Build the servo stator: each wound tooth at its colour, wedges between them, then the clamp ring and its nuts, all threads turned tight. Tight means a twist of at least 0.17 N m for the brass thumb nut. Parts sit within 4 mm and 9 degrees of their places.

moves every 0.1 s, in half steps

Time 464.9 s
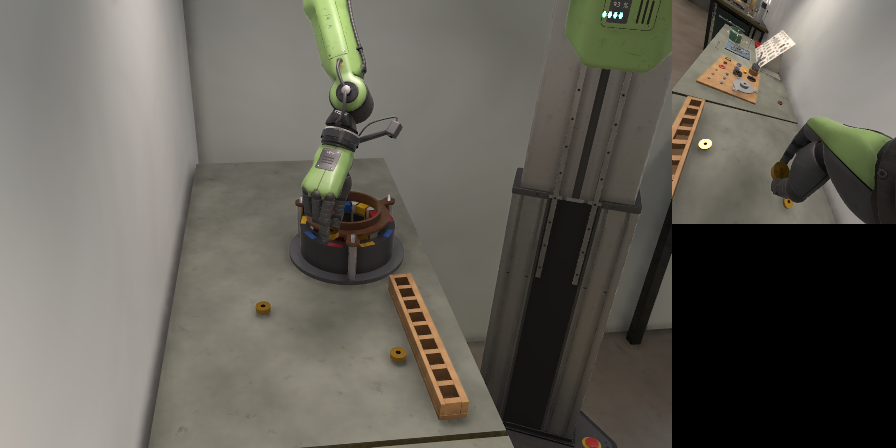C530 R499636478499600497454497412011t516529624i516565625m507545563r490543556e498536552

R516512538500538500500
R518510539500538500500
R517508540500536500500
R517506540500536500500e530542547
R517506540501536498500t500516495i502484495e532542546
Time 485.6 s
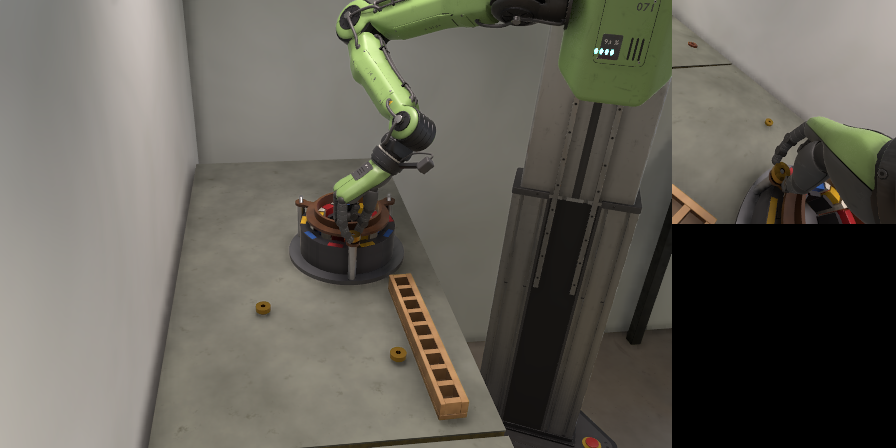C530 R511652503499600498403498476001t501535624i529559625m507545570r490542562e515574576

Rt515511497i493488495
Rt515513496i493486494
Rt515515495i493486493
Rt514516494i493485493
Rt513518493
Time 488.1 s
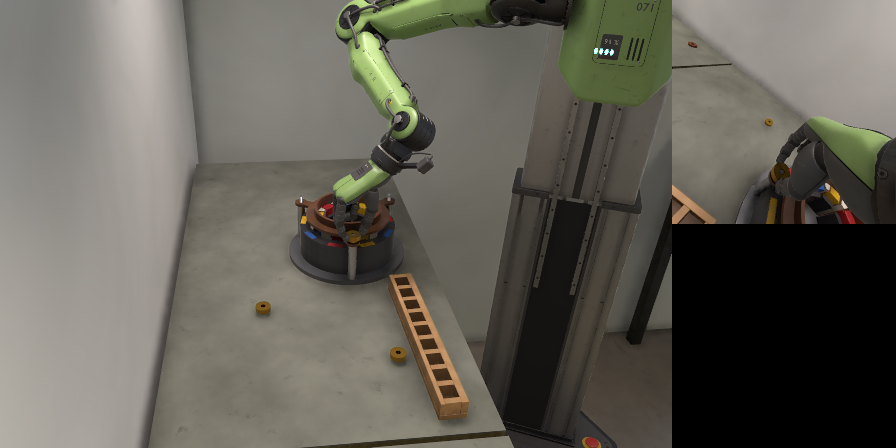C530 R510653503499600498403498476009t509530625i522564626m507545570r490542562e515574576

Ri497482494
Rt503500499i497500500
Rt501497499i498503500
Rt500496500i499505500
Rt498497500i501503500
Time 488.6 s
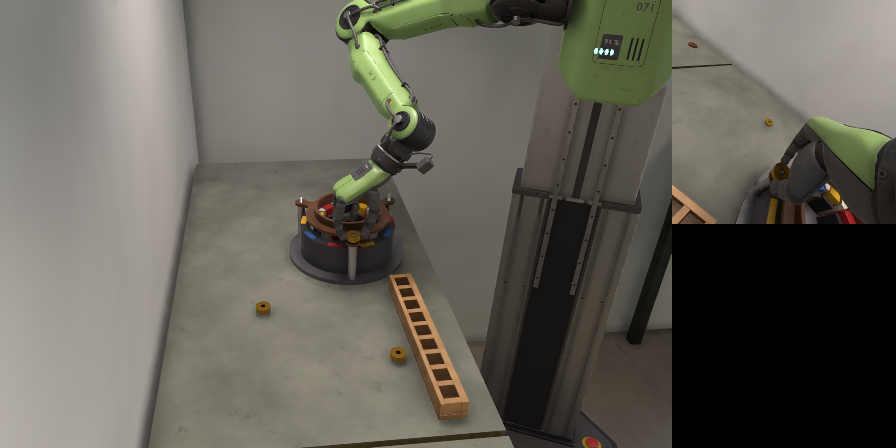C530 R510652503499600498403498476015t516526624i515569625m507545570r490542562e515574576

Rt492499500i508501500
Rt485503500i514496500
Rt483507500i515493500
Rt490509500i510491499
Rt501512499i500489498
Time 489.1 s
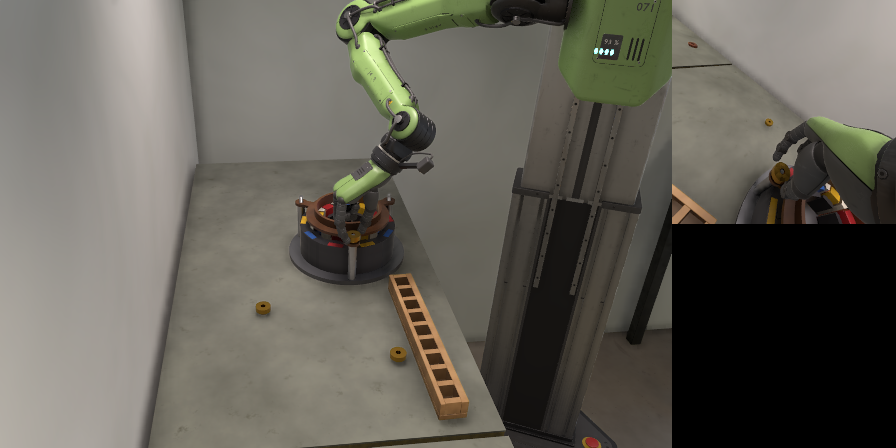C530 R511653503499600498403498476009t499530624i531564625m507545570r490542562e515574576

Rt511516498i493484496
Rt513517497i491483494
Rt515511499i493488496
Rt515511498i493488495
Rt515512497
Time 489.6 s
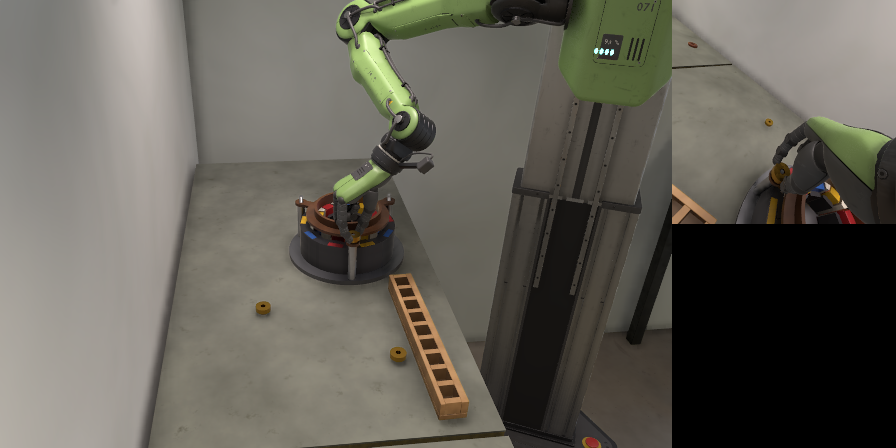C530 R511652503499600498403498476004t503533625i527560625m507545570r490542562e515574576

Rt515514495i494487494
Rt514515494i493485493
Rt514516494
Rt513518494i495483494
Rt510519493i497482494
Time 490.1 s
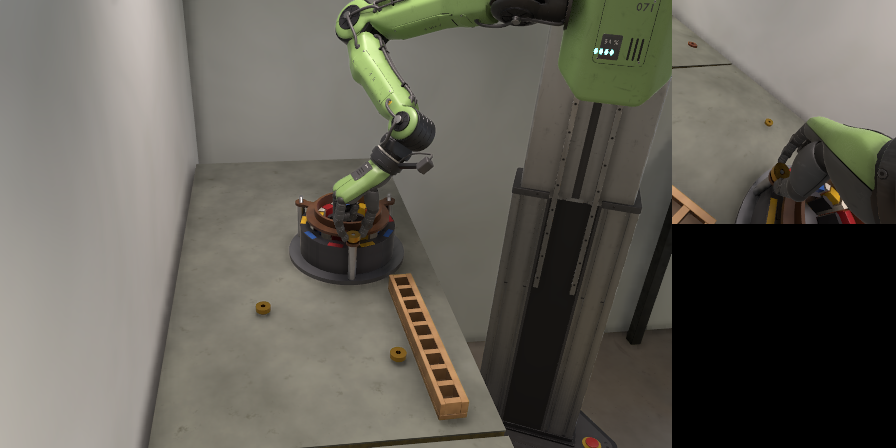C530 R510653503499600498403498476010t513529625i519565625m507545570r490542562e515574576

Rt509520493i499482494
Rt502499499i498502500
Rt500495500i500504500
R503500499t499496500i500504500
Rt494497500i505502500
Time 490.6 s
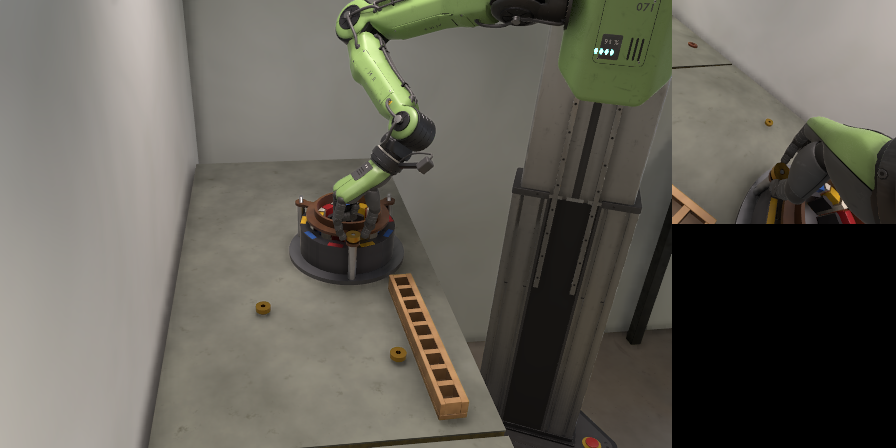C530 R510653503499600498403498476016t517526624i515569625m507545570r490542562e515574576

Rt487501500i512498500
Rt482506500i515494500
Rt486509500i512492500
Rt496511500i504490499
Rt508515498i496486496
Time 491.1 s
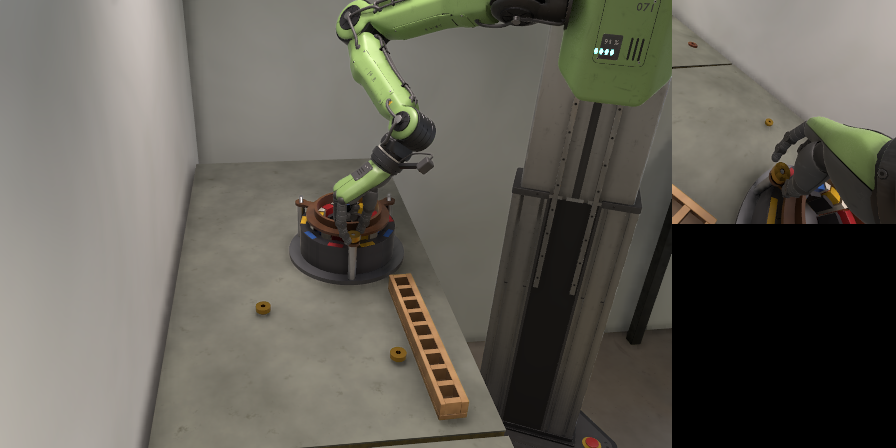C530 R511653503499600498403498476006t499532625i531562626m507545570r490542562e515574576

Rt513517497i491483494
Rt516511498i493488495
Ri493488495
R500500500t515511497i493488495
Rt515513496i493487494
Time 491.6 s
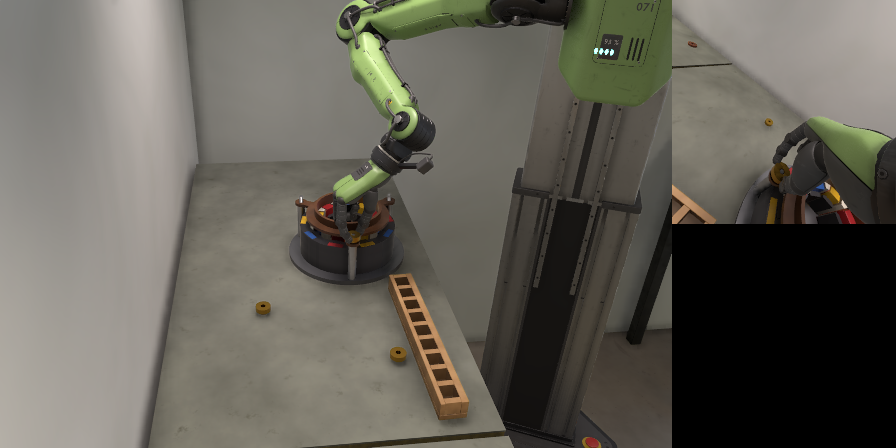C530 R510653503499600498403498476005t504533625i527561625m507545570r490542562e515574576

Rt514515495i493486494
Rt514516494i494485494
Rt513518494i494484494
Rt512519493
hold
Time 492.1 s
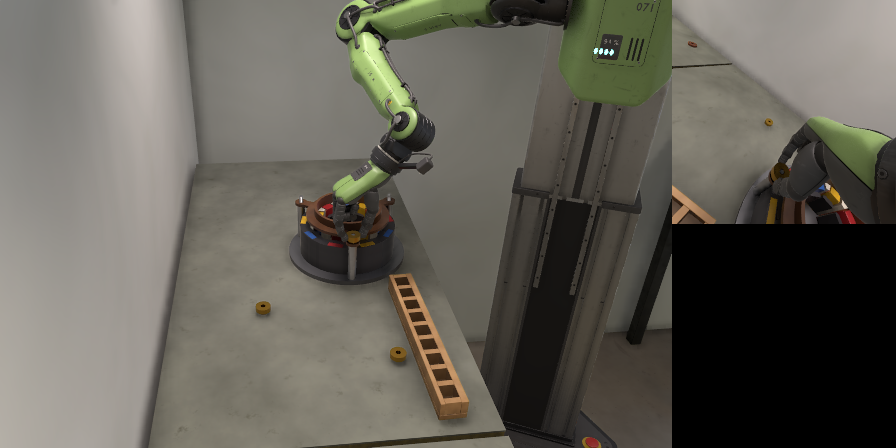C530 R510653503499600498403498476011t514529625i518565625m507545570r490542562e515574576

Rt503500499i497501500
Rt502497499i498504500
Rt501496500i498505500
Rt497497500i502503500
Rt489500500i509500500
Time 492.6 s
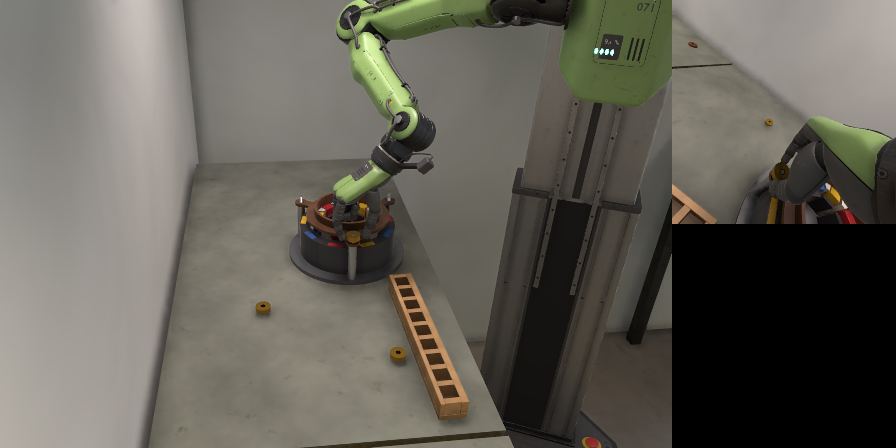C530 R510653503499600498403498476016t517526624i515570626m507545570r490542562e515574576

Rt483504500i514495500
Rt484508500i515492500
Rt492509500i508491499
Rt504513499i499488498
Rt512517498i492484495
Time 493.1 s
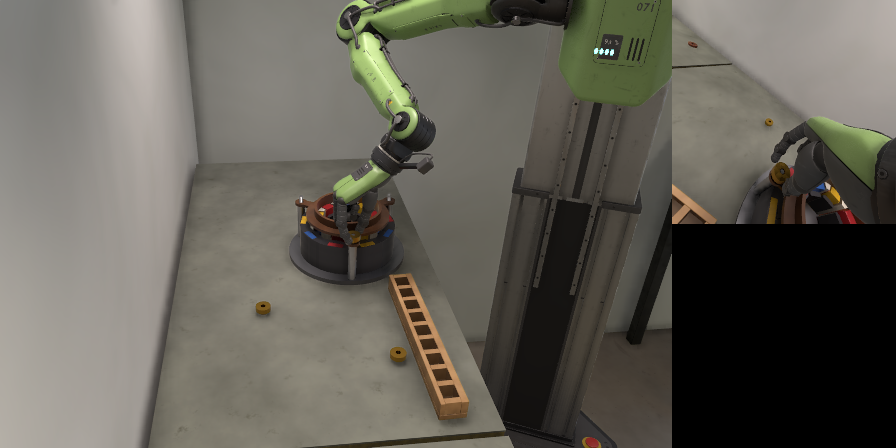C530 R510653503499600498403499476003t500534624i531560625m507545570r490542562e515574576

Rt513517497i491484494
Rt515511498i493488495
Ri493488495
Rt515512497
Rt515514495i493486494
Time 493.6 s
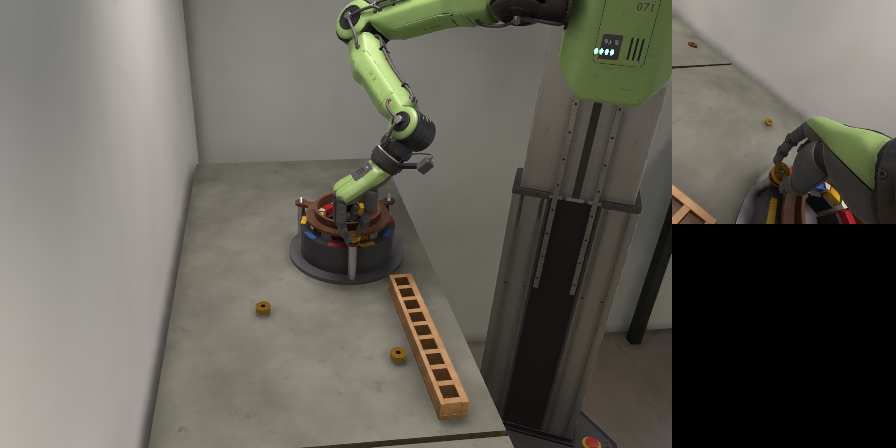C530 R510653503499600498403498476005t504533625i527561625m507545570r490542562e515574576

Rt514516494i493485493
Rt514517493
Rt512518493i495483493
Rt511520493i498482494
hold
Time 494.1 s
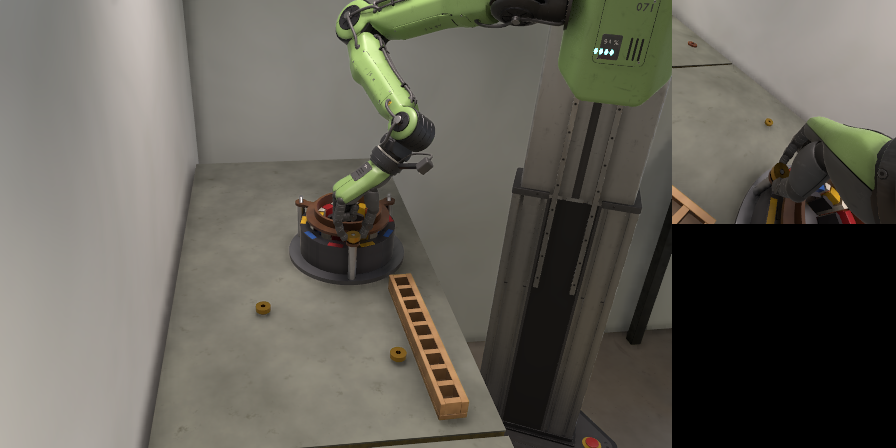C530 R510653503499600498403498476011t516529625i516565625m507545570r490542562e515574576

Rt502498499i499502500
Rt500496499i499505500
Rt498496500i500504500
Rt492498500i506502500
Rt486502500i513497500
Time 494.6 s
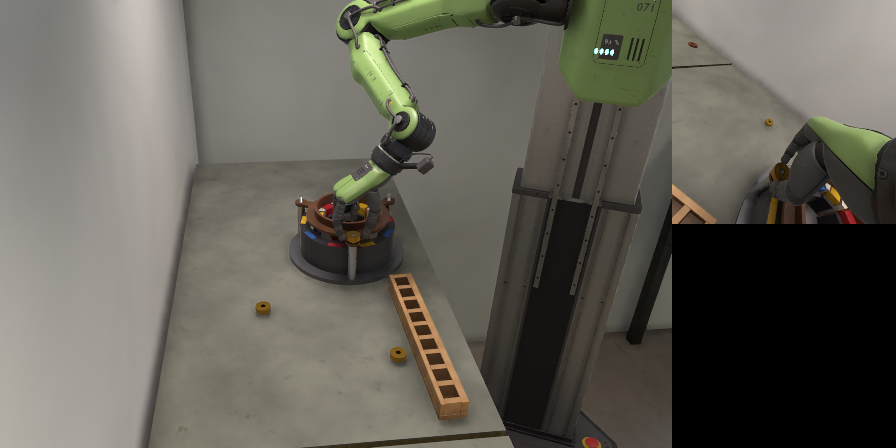C530 R511653503499600498403498476017t515525624i516570625m507545570r490542562e515574576

Rt483507500i516493500
Rt488509500i511492500
Rt498511500i502490499
Rt509515498i494485496
Rt514517497i491483494
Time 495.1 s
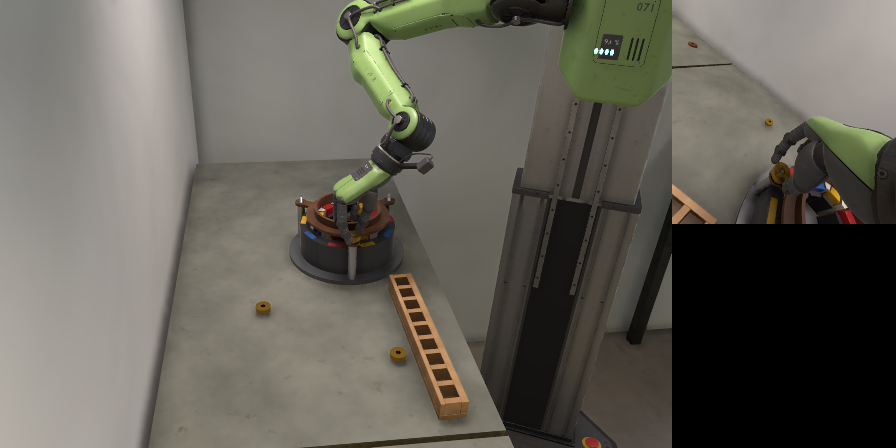C530 R510653503499600498403499476003t500534624i531560625m507545570r490542562e515574576

Rt515511498i493488495
Rt515511498i493488495
Rt515511497
Rt515513496i493487494
Rt515515495i493486494
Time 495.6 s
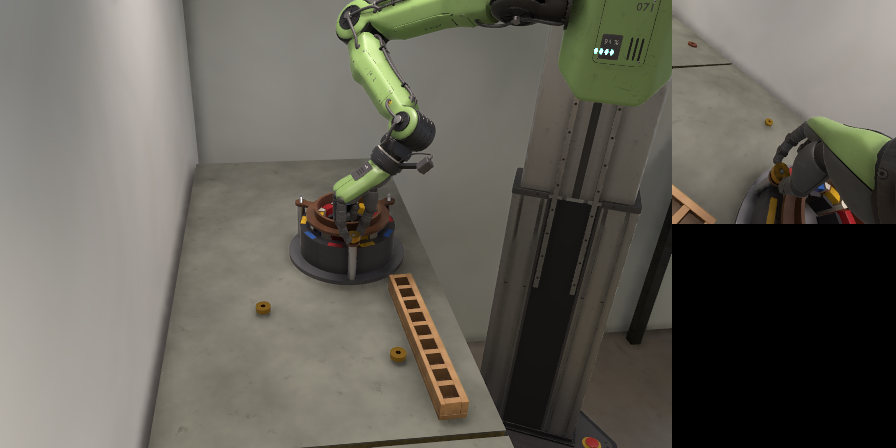C530 R510653504499600498403498476006t505532625i527562625m507545570r490542562e515574576

Rt514516494i493485493
Rt513518494i494483494
Rt511519493
Ri498482494
Rt503499499i498501500
